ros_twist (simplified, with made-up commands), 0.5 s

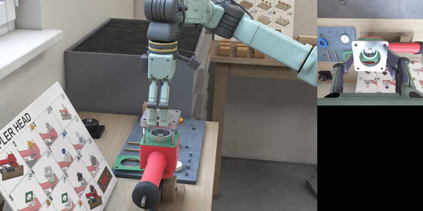R 733 152 216, 0 0 -100, 25 97 0, 83. Base. Camera 869 1217 628, -11 -93 -34, -99 11 3

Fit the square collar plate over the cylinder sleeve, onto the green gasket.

twist: {linear: {x: 0.000, y: 0.000, z: -0.019}, angular: {x: 0.00, y: 0.00, z: 0.00}}
gripper: {position: 0.075}
cmd_vel: {linear: {x: 0.000, y: 0.000}, angular: {z: 0.000}}
